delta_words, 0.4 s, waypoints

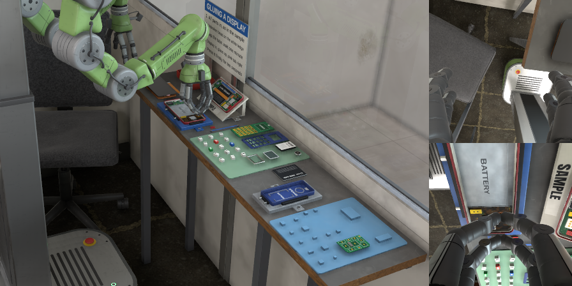R -12 915 1823, 7 99 -14, 88 0 47, 0, tips 18 -6 146, 18 7 147, -18 5 146, -18 -4 146. L -294 883 2172, 0 100 0, 57 0 -82, 126, tips 18 74 147, 18 -74 147, -18 -74 147, -18 74 147. Base. Camera 961, 2 49 87, 100 -5 0

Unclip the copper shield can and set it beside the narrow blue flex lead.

R right 13 up 3 near 5t500511495i500482491m500484493r500516492 L right 0 tipaway 0 B500500500
